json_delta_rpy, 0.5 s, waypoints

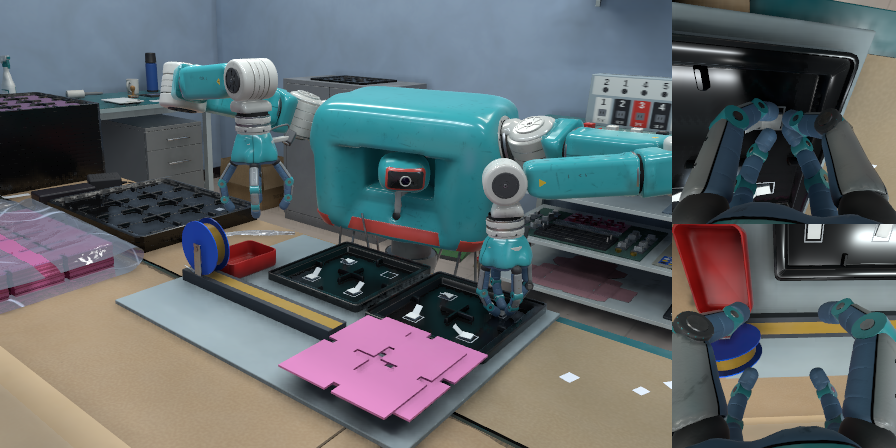R 472 -101 917, 0 3 -100, 82 58 2, 77, tips 0 -45 123, 45 0 123, 0 45 123, -45 0 123. L 343 321 776, 1 14 -99, -67 74 9, 13, tips 0 8 122, 16 0 124, 0 -19 124, -7 0 122. Base. Camera 1293 535 1219, -82 -48 -31, -51 86 2

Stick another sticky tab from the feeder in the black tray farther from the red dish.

{"right": {"position": {"x": 54.7, "y": 10.5, "z": -91.8}, "rotation": {"roll": 1.5, "pitch": -1.0, "yaw": 0.4}, "grip": 0.62, "thumb": {"thumb_x": 0.0, "thumb_y": -0.2, "thumb_z": 0.0}, "index": {"index_x": 0.4, "index_y": 0.0, "index_z": 0.0}, "middle": {"middle_x": 0.0, "middle_y": 0.1, "middle_z": -0.1}, "ring": {"ring_x": -0.1, "ring_y": 0.0, "ring_z": -0.1}}, "left": {"position": {"x": -0.2, "y": -0.3, "z": -2.8}, "rotation": {"roll": 0.1, "pitch": 0.5, "yaw": 0.0}, "grip": 0.22, "thumb": {"thumb_x": 0.0, "thumb_y": 14.6, "thumb_z": 1.0}, "index": {"index_x": 5.1, "index_y": 0.0, "index_z": -1.2}, "middle": {"middle_x": 0.0, "middle_y": -1.5, "middle_z": -0.6}, "ring": {"ring_x": -15.2, "ring_y": 0.0, "ring_z": 1.1}}}
